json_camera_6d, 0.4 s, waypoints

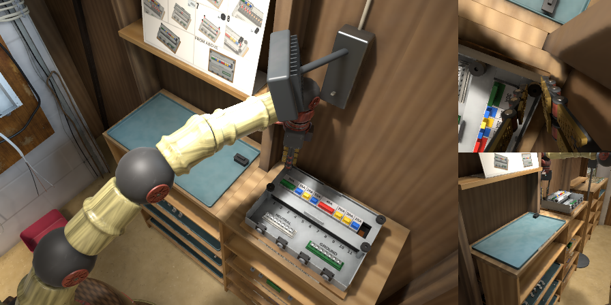R 184 29 999, 3 61 79, 25 -77 59, 22. Base. Camera 919, -1 -61 -79
{"arm": {"position": [0.184, 0.029, 0.999], "rotation": [-0.968, -0.182, 0.173, 0.250, -0.770, 0.588], "gripper": 0.022}, "base": [0.000, 0.000, 0.000]}

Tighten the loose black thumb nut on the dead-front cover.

{"arm": {"position": [0.186, 0.029, 1.000], "rotation": [-0.989, 0.131, -0.061, -0.141, -0.786, 0.602], "gripper": 0.037}, "base": [0.000, 0.000, 0.000]}
